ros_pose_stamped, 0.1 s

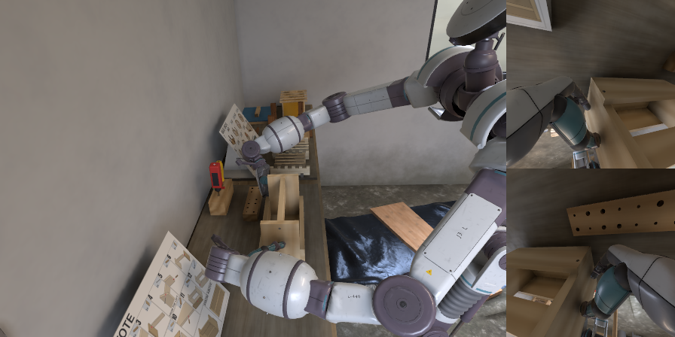R 612 -167 932, -74 67 -6, 8 -1 -100, 39, tips 20 17 153, 21 98 154, 8 54 93. L 611 165 930, -74 -67 -6, -8 0 100, 39, tips 20 -17 153, 22 -98 155, 9 -55 93. Base. Camera 536 945 1704, 14 -86 -49, -99 -11 -9
right_pose: {position: {x: 0.6115, y: -0.1668, z: 0.9318}, orientation: {x: -0.659, y: -0.311, z: 0.262, w: 0.633}}
right_gripper: {position: 0.0388}
right_thumb: {thumb_x: 0.0205, thumb_y: 0.0170, thumb_z: 0.1529}
right_index: {index_x: 0.0212, index_y: 0.0980, index_z: 0.1545}
right_middle: {middle_x: 0.0085, middle_y: 0.0544, middle_z: 0.0929}
left_pose: {position: {x: 0.6107, y: 0.1650, z: 0.9299}, orientation: {x: 0.659, y: -0.313, z: -0.262, w: 0.632}}
left_gripper: {position: 0.0387}
left_thumb: {thumb_x: 0.0199, thumb_y: -0.0175, thumb_z: 0.1529}
left_index: {index_x: 0.0216, index_y: -0.0985, index_z: 0.1546}
left_middle: {middle_x: 0.0088, middle_y: -0.0547, middle_z: 0.0925}
base: {forward: 0.0000, left: 0.0000, turn_left: 0.000}

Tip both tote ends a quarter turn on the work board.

right_pose: {position: {x: 0.6080, y: -0.1490, z: 0.9366}, orientation: {x: -0.658, y: -0.309, z: 0.259, w: 0.636}}
right_gripper: {position: 0.0410}
right_thumb: {thumb_x: 0.0435, thumb_y: 0.0111, thumb_z: 0.1528}
right_index: {index_x: 0.0260, index_y: 0.0915, index_z: 0.1546}
right_middle: {middle_x: 0.0084, middle_y: 0.0548, middle_z: 0.0933}
left_pose: {position: {x: 0.6075, y: 0.1474, z: 0.9334}, orientation: {x: 0.660, y: -0.313, z: -0.256, w: 0.633}}
left_gripper: {position: 0.0395}
left_thumb: {thumb_x: 0.0439, thumb_y: -0.0125, thumb_z: 0.1529}
left_index: {index_x: 0.0268, index_y: -0.0909, index_z: 0.1546}
left_middle: {middle_x: 0.0088, middle_y: -0.0543, middle_z: 0.0925}
